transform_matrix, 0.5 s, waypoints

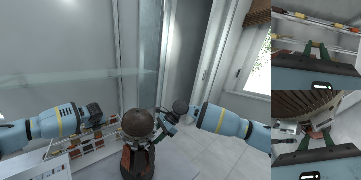R 567 -133 198, -5 60 -80, 100 7 -1, 46. L 703 211 161, 46 20 -87, 40 -91 0, 27. Base. Camera 212 -7 597, 94 -7 -34, -7 -100 0
right matrix: -0.055 0.997 -0.048 0.567 0.797 0.073 0.599 -0.133 0.601 -0.005 -0.799 0.198; gripper: 0.046
left matrix: 0.793 0.404 0.456 0.703 0.350 -0.915 0.201 0.211 0.498 0.000 -0.867 0.161; gripper: 0.027
base: 0.000 0.000 0.000

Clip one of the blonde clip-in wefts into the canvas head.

right matrix: -0.054 0.997 -0.047 0.566 0.798 0.072 0.599 -0.133 0.600 -0.005 -0.800 0.194; gripper: 0.034
left matrix: 0.793 0.403 0.457 0.703 0.350 -0.915 0.201 0.211 0.499 0.001 -0.867 0.161; gripper: 0.015
